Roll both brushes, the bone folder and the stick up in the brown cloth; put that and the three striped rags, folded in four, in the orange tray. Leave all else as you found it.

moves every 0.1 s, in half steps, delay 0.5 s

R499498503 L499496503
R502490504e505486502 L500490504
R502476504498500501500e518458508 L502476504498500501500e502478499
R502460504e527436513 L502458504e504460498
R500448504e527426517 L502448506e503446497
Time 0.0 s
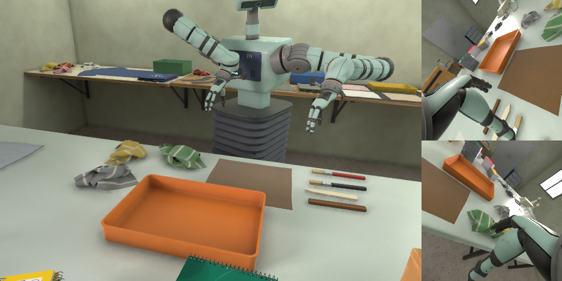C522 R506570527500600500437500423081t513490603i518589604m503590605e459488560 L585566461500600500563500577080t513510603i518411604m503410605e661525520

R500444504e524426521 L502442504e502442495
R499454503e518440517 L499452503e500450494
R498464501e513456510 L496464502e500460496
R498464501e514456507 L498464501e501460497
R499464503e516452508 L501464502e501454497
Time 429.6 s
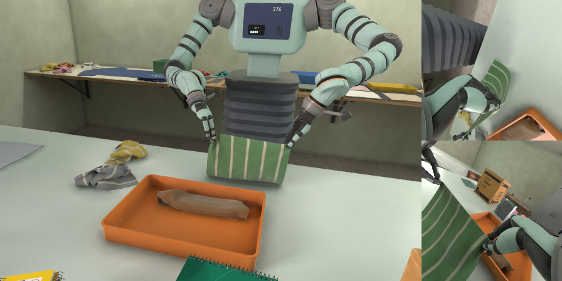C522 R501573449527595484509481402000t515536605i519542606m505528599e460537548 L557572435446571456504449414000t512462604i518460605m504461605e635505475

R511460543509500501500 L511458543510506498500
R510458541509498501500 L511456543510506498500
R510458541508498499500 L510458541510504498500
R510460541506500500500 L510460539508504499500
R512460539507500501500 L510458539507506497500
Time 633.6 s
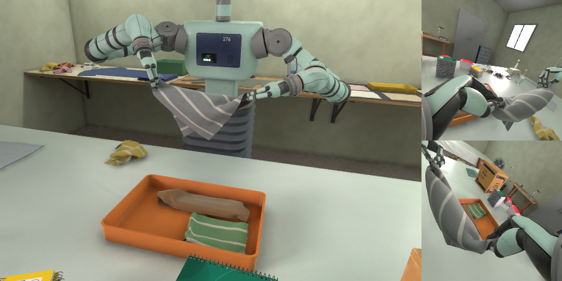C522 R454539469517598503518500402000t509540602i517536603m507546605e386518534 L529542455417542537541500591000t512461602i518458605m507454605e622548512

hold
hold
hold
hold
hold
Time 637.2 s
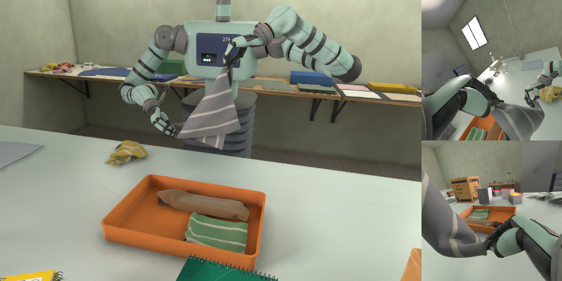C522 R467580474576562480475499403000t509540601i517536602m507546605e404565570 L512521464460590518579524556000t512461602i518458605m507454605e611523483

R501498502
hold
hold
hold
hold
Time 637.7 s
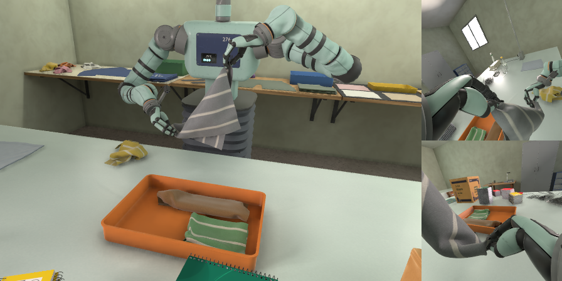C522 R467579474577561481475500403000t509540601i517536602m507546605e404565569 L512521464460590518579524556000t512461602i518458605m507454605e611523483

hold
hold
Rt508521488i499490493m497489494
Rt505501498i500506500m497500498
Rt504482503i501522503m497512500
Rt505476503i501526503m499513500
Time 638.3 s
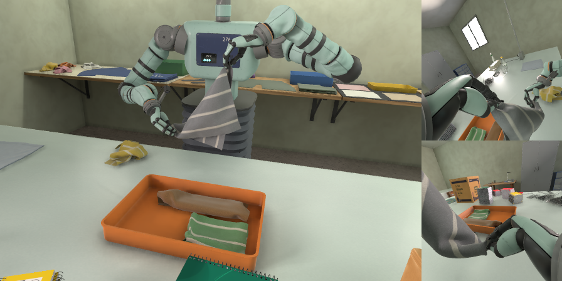C522 R467579474577561481475500403000t509540601i517536602m507546605e404565569 L512521464460590518579524556000t512461602i518458605m507454605e611523483

Rt506473504i500527503m498514500
Rt503485501i500513500m499508500
Rt500496500i500503500m499503500
Ri500498500
Rt499502500m500499500
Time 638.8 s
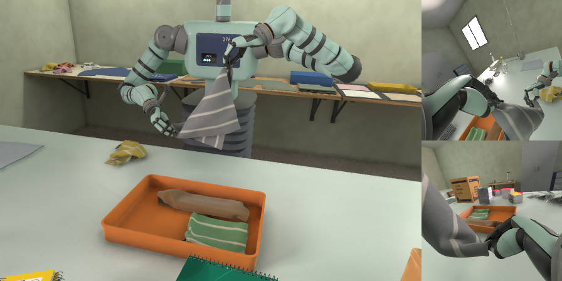C522 R467579474577561481475500403000t508540601i517537602m505548605e404565569 L512521464460590518579524556000t512461602i518458605m507454605e611523483

hold
hold
hold
hold
hold
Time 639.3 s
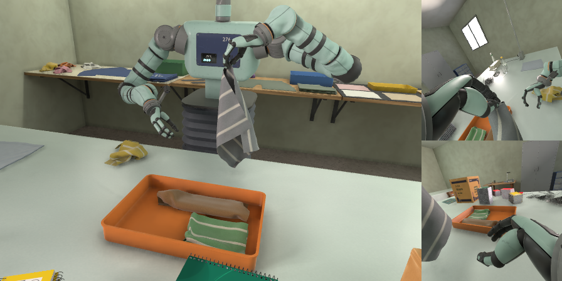C522 R467579474577561481475500403035t513516604i518563605m503563605e404565569 L512521464460590518579524556000t512461602i518458605m507454605e611523483

hold
R499496503
R493494505 L499496503497506497500
R488492507499500503500 L499494503492512497500
R480488508 L497494503490516497500
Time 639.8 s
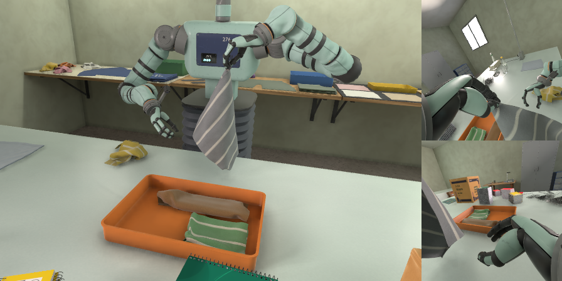C522 R467579474577561481475500403033t513517604i518562605m503562605e404565569 L512521464460590518579524556000t512461602i518458605m507454605e611523483

R476486510 L495492504490520496500
R475488513 L495492504487522495500
R477488514 L495494504487524495500
R483488511 L495494504488524496500
R489490509 L497494503488524498500
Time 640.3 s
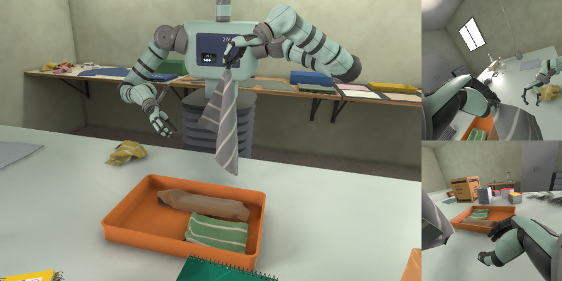C522 R466579475576562480475500403033t513517604i518562605m503562605e403564570 L512520464462591517582524552000t512461602i518458605m507454605e611522482

R494494507 L499496503488524498500
R498494505 L499496503488524498500
R499494507499500498500 L497496503489526500500
R499496507 L497498503489530500500
R499496507498500496500 L497498503489530500500e477512490
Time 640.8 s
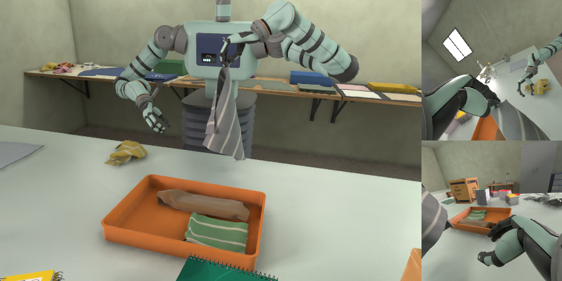C522 R460576477576562480475499403033t512517604i518562605m503562605e397559573 L511519465469594514592525531000t512461602i518458605m507454605e607522480

R499494507 L497496503489530500500
R500496506498500496500 L499496503489528500500
R500496506 L499498503491526499500
R500496506499500498500 L500498504492524501500
R500496506499500498500 L500496504494520500500
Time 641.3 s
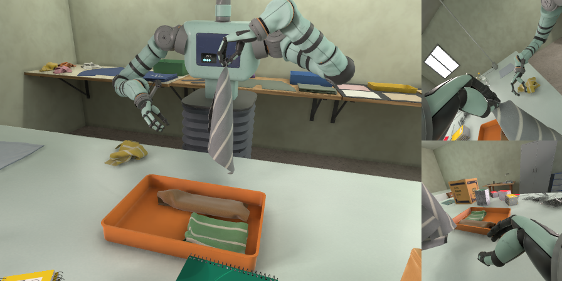C522 R459575479576561480475500403033t512517604i518562605m503562605e396558575 L510519465473596511596527508000t512461602i518458605m507454605e603523477

R502496504499500498500 L501496502496516500500
R502498504499500498500 L501498502496512500500
L499498503
hold
R501496502
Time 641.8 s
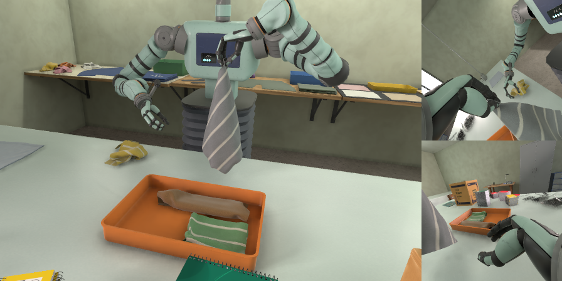C522 R458575480578559479475499403033t512517604i518562605m503562605e396557577 L509519465475596509594526477000t512461602i518458605m507454605e597524475

hold
hold
hold
L503498503
hold
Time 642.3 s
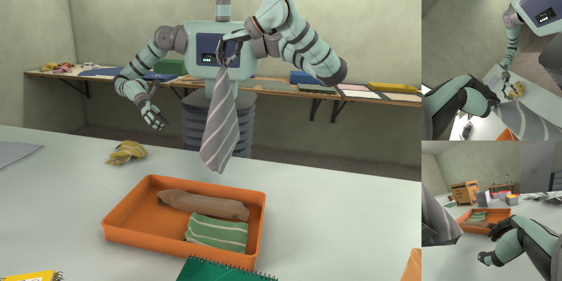C522 R459575481579558479475499403033t512517604i518562605m503562605e396557578 L509519465476597508591525468000t512461602i518458605m507454605e595524474

hold
hold
hold
hold
hold
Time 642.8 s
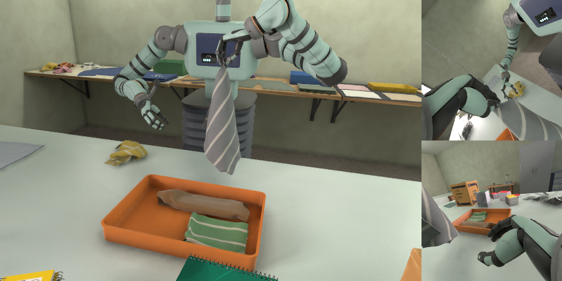C522 R459574481579558479475499403033t512517604i518562605m503562605e396557578 L509519465476597508591525468000t512461602i518458605m507454605e596524474

hold
hold
hold
hold
hold
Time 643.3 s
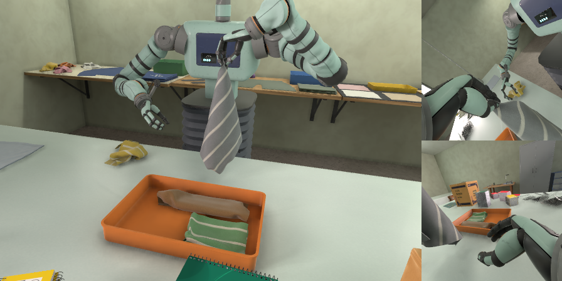C522 R459574481579558479475499403033t512517604i518562605m503562605e396557578 L509519465476597508591525468000t512461602i518458605m507454605e596524474

hold
hold
hold
hold
hold
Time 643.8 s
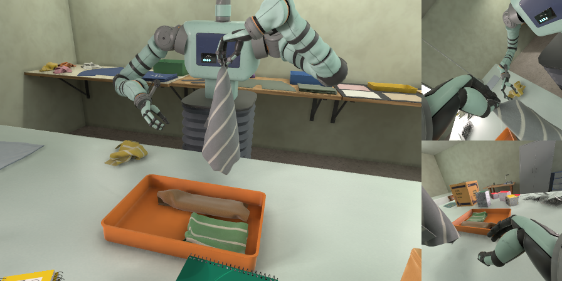C522 R459574481579558479475499403033t512517604i518562605m503562605e396557578 L509519465476597508591525468000t512461602i518458605m507454605e596524474

hold
hold
hold
hold
hold
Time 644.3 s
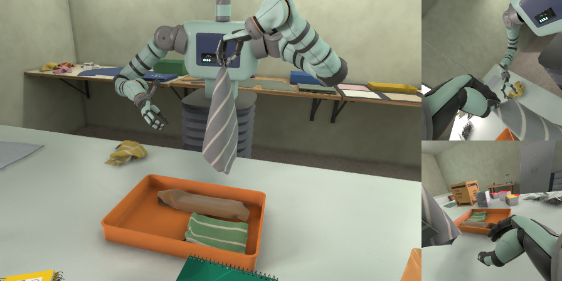C522 R459574481579558479475499403033t512517604i518562605m503562605e396557578 L509519465476597508591525468000t512461602i518458605m507454605e596524474

hold
hold
hold
hold
hold
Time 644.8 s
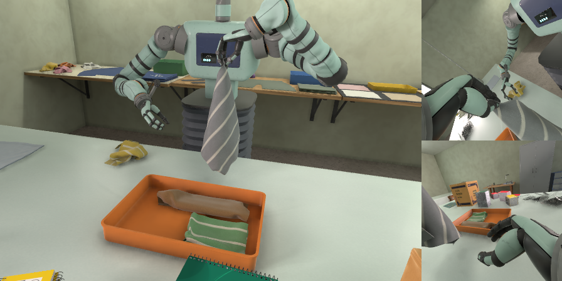C522 R459574481579558479475499403033t512517604i518562605m503562605e396557578 L509519465476597508591525468000t512461602i518458605m507454605e596524474

hold
hold
hold
hold
hold
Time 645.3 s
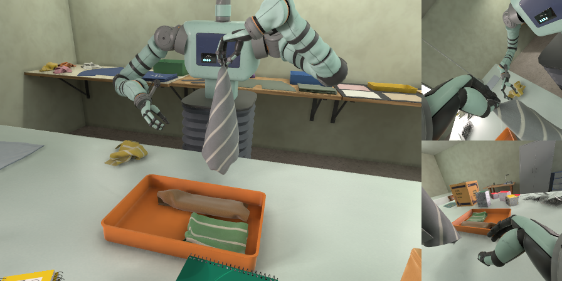C522 R459574481579558479475499403033t512517604i518562605m503562605e396557578 L509519465476597508591525468000t512461602i518458605m507454605e596524474

hold
hold
hold
hold
hold
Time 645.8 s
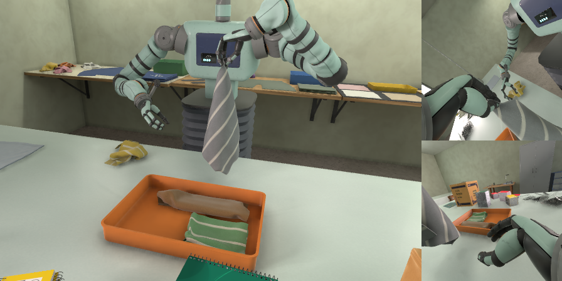C522 R459574481579558479475499403033t512517604i518562605m503562605e396557578 L509519465476597508591525468000t512461602i518458605m507454605e596524474

hold
hold
hold
hold
hold
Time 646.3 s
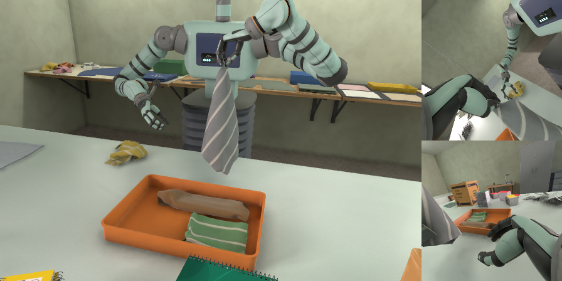C522 R459574481579558479475499403033t512517604i518562605m503562605e396557578 L509519465476597508591525468000t512461602i518458605m507454605e596524474

hold
hold
hold
hold
hold
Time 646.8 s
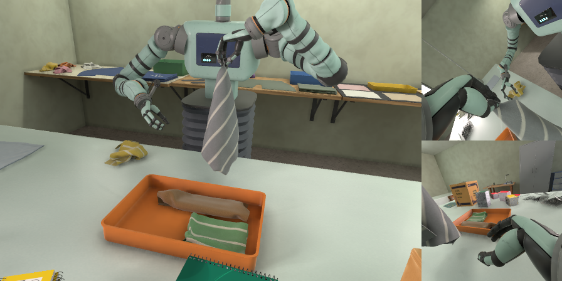C522 R459574481579558479475499403033t512517604i518562605m503562605e396557578 L509519465476597508591525468000t512461602i518458605m507454605e596524474

hold
hold
hold
hold
hold
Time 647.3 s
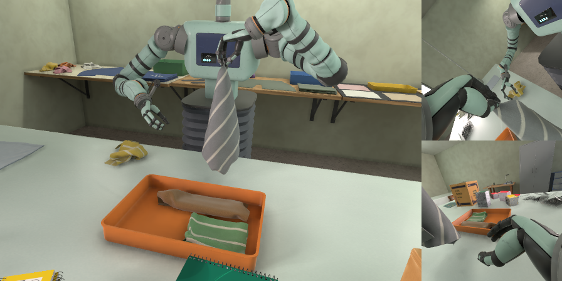C522 R459574481579558479475499403033t512517604i518562605m503562605e396557578 L509519465476597508591525468000t512461602i518458605m507454605e596524474

hold
R510496498501496497500i500501500
R524494495500494496500t501509499i500495500m500497500
R535490490500490494500t500501500i500499500m500499500
R542490487499488492500t501509498i500494499m500497499
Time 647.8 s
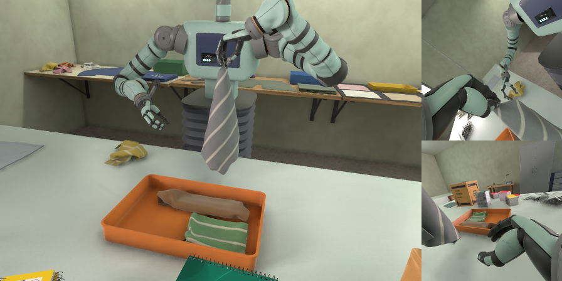C522 R459574481579558479475499403033t512517604i518562605m503562605e396557578 L509519465476597508591525468000t512461602i518458605m507454605e596524474

R545490484499486492500t500497500i500501500m500501500
R548488485499486492500
R546488485499486492500m500501501
R540490488499486492500
R531492492500490494500
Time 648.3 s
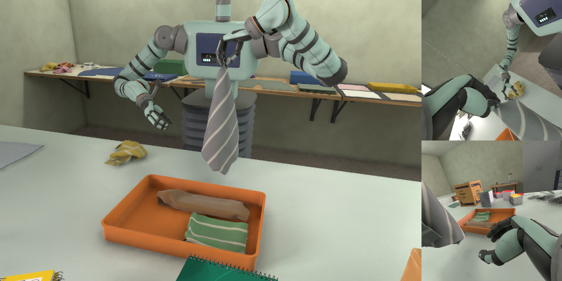C522 R463574479582555483480500402027t513521604i518560605m503560605e396558574 L509519465476597508591525468000t512461602i518458605m507454605e596524474

R524492495498494496500
hold
R503496501
R501496502500500500500
hold
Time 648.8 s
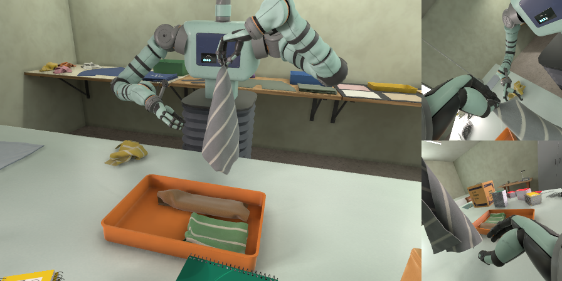C522 R476572475587548494493501400030t513519604i518560605m503561605e398559562 L510519465476597508591525468000t512461602i518458605m507454605e596524474

hold
hold
hold
hold
hold
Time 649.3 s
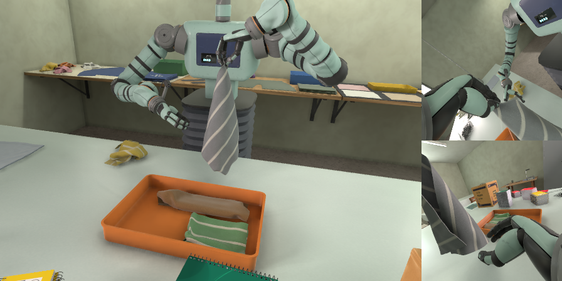C522 R479571474588547496496500400030t513518604i518560605m503561605e399559559 L510519465476597508591525468000t512461602i518458605m507454605e596524474

hold
hold
hold
hold
hold
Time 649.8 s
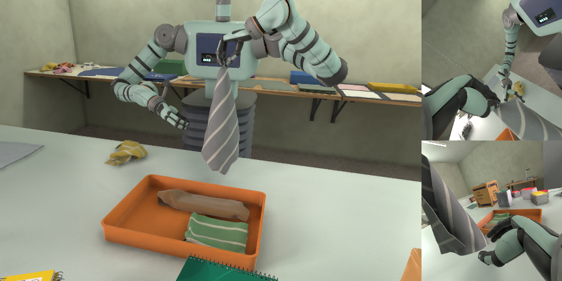C522 R479571474588547496496500400030t513518604i518560605m503561605e399559559 L510519465476597508591525468000t512461602i518458605m507454605e596524474

R507494501499498498500t500501501i500499501m500499500
R516490502499496498500t500505499i500497499m500497499
R523486503501494497500t500501500i500499500m500499500
R528484504500492496500
R529484503500492496500
R527484502500494496500
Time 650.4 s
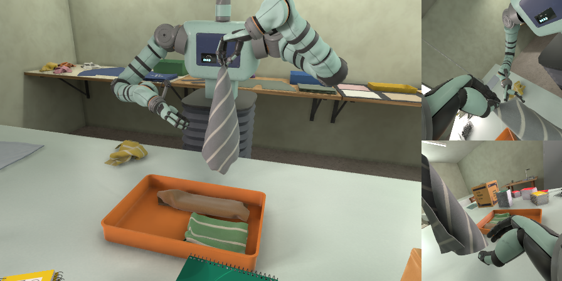C522 R479571474588547496496500400030t513518604i518561605m503561605e399559559 L510519465476597508591525468000t512461602i518458605m507454605e596524474

R523486503498494496500
R517490504
R508492503499498498500
hold
hold
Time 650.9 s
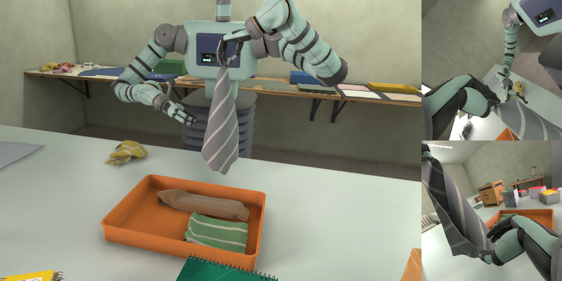C522 R486567474590544502502501400027t513520604i518559605m503559605e401560555 L510519465476597508591525468000t512461602i518458605m507454605e596524474

hold
hold
R501498502
R503500501
R509502501
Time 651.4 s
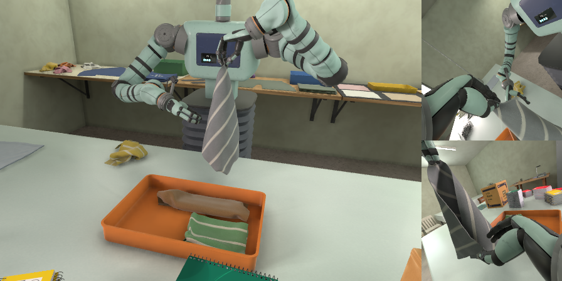C522 R489566475591542504504500400027t513520604i518560605m503559605e402560553 L510519465476597508591525468000t512461602i518458605m507454605e596524474

R515504500
R520506501
R522506502
R525508503
R524508501501500502500
R522506500
R518506501
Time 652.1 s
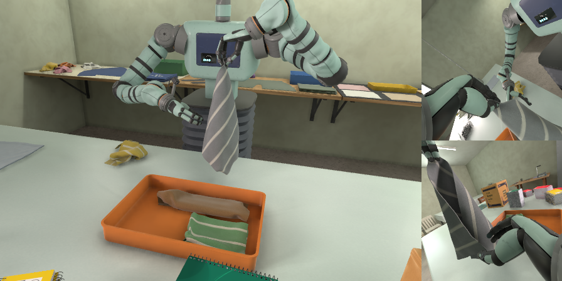C522 R490567474591542504505500400027t513520604i518560605m503559605e404561552 L510519465476597508591525468000t512461602i518458605m507454605e596524474

R513506501
R509502501
hold
hold
hold
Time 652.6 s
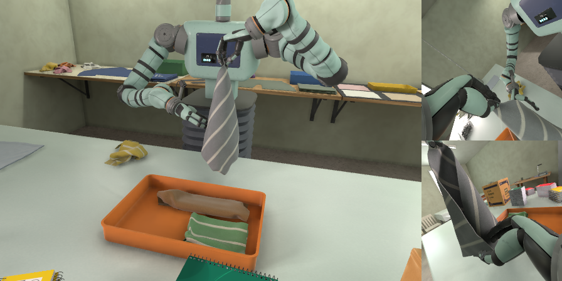C522 R497570474590542504505500400027t513520604i518560605m503559605e409565551 L510519465476597508591525468000t512461602i518458605m507454605e596524474

hold
hold
hold
Rt500499500m500499500
Rt500504500i500496500m500495500
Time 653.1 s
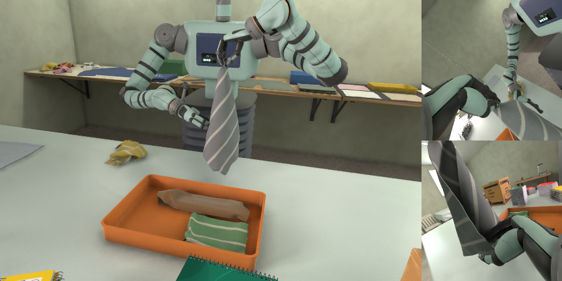C522 R499571474590543504505500400027t513520604i518560605m503559605e411566551 L510519465476597508591525468000t512461602i518458605m507454605e596524474

hold
Ri500495500m500495500
Rt500503500i500496500
Rt500499500i500499500m500499500
Rt501509498i500494499m500496499
Rt500501500i500499500m500499500
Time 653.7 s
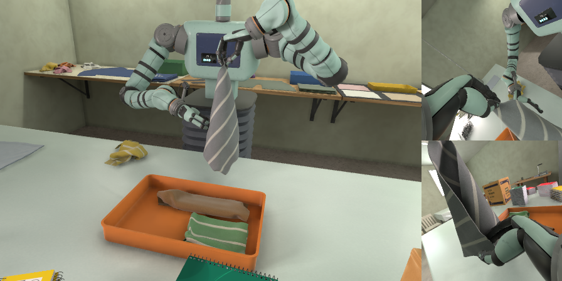C522 R499571474590543504505500400026t513520604i518559605m503558605e411566551 L510519465476597508591525468000t512461602i518458605m507454605e596524474

Rt500507499i500495499m500497499
Rt501518493i499488495m500493497
Rt500501500i500498500m500499500
Rt501506498i500496499m500497499
Rt502517492i500488495m500494498
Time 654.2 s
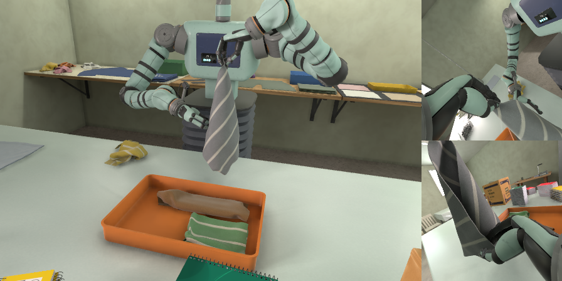C522 R499571474590543504505500400016t513525604i518553605m503553605e411566551 L510519465476597508591525468000t512461602i518458605m507454605e596524474

Rt504527485i499481490m501489495
hold
Ri498483491m500492497
Ri498482491m500491496
Rt506521487
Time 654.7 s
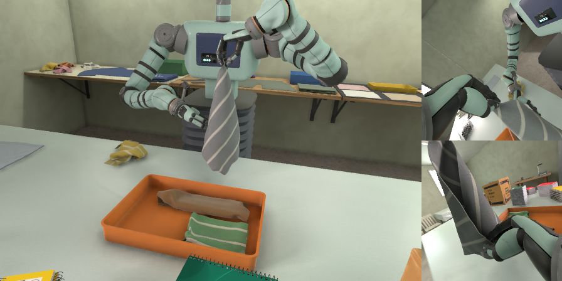C522 R499571474590543504505500400002t513533602i517547604m503548604e411566551 L510519465476597508591525468000t512461602i518458605m507454605e596524474

Rt506521487i499484491m501490495
Rt506522487i498484491
Ri498483491
hold
Rm499489494
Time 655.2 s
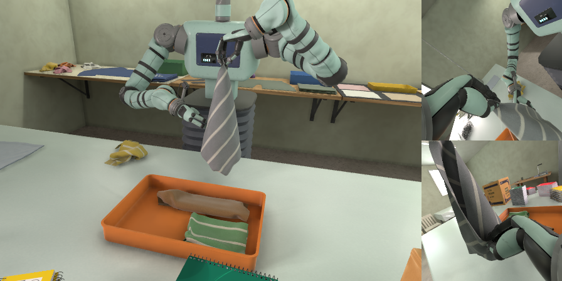C522 R499571474590543504505500400000t511541599i518542602m503544604e411566551 L509519465476597508591525468000t512461602i518458605m507454605e596524474

Rt506523486i498483490
hold
Rm497487493
hold
hold
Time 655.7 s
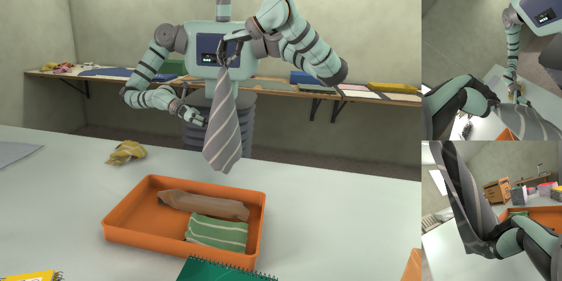C522 R499571474590543504505500400000t511540600i518541603m506544604e411566551 L510519465476597508591525468000t512461602i518458605m507454605e596524474

Rt509524486i499485491m500487493
hold
Ri499485491
Ri499484491m502486493
hold
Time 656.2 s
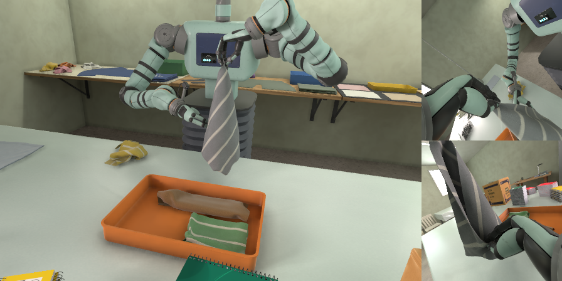C522 R499571474590543504505500400000t508541600i517539602m504546605e411566551 L510519465476597508591525468000t512461602i518458605m507454605e596524474

Rt509524485i499483490
hold
hold
hold
hold
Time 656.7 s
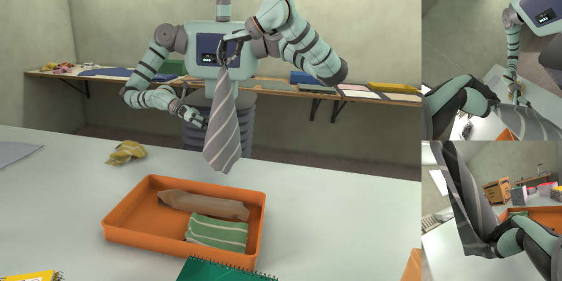C522 R499571474590543504505500400000t508541600i517539603m502545606e411566551 L510519465476597508591525468000t512461602i518458605m507454605e596524474

hold
hold
hold
R495494504499502503500 L501496497504498500500
R492490506497506503500 L501498493508494499500
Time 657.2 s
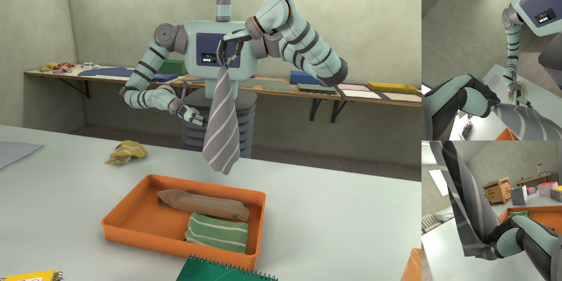C522 R499571474590543504505500400000t508541601i517538603m506546606e411566551 L510520465476597508591525468000t512461602i518458605m507454605e596524474

R487486505496510506500 L502498488510490498500
R483484505497512508500 L503498486510488498500
R479482507496514510500 L503498481514484497500
R479480507496516510500 L502500480516482498500
R476478505496516512500 L504500479517480499500
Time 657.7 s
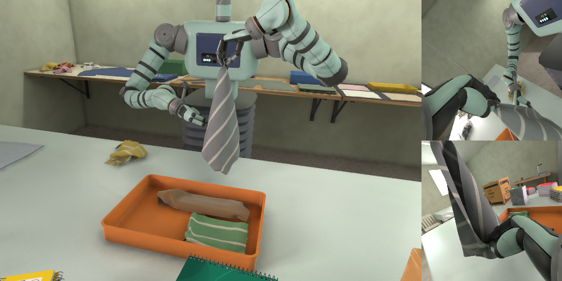C522 R498570474590543504504500400000t508541601i517538603m506546606e411566551 L510519465476597510592526469000t512461602i518458605m507454605e596524474

R476476505495516513500 L503500477516480498500
R478474505495518513500 L503500477514480498500
R476474505495518515500 L502502478514480498500
R476476505497518514500 L502502480513480499500
R480476504496518512500 L502502480512480502500
